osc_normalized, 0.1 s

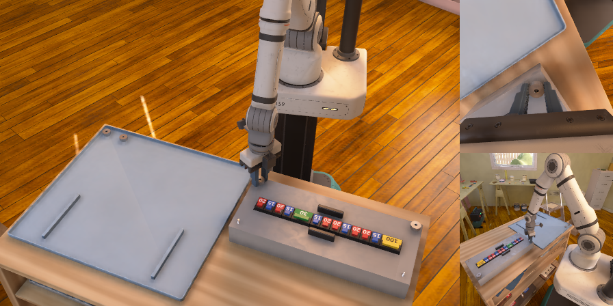R 472 -62 881, 0 0 -100, -76 66 0, 24. Base. Camera 1563 72 2003, -72 -14 -68, -18 98 -2

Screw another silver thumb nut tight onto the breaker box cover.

[0.000, 0.000, 0.000, 0.000, 0.000, -0.078, 1.00, 0.000, 0.000, 0.000]
